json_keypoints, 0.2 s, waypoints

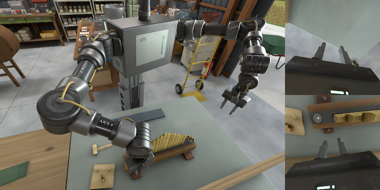R 511 -328 117, 3 1 -100, 15 99 1, 32. L 561 239 222, 0 -1 -100, -100 0 0, 44. Base. Camera 680 -451 769, -60 43 -67, 57 82 3
{"right": {"points": [508.3, -329.4, 237.3, 507.5, -353.9, 116.9, 515.3, -302.4, 117.7]}, "left": {"points": [560.7, 240.2, 341.6, 529.4, 239.5, 221.5, 593.0, 239.2, 221.7]}, "base": [0.0, 0.0, 0.000]}

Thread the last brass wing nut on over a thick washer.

{"right": {"points": [475.6, -387.7, 220.4, 470.1, -412.5, 100.3, 485.0, -362.7, 100.5]}, "left": {"points": [560.7, 240.4, 341.4, 529.4, 239.8, 221.3, 593.1, 239.5, 221.5]}}
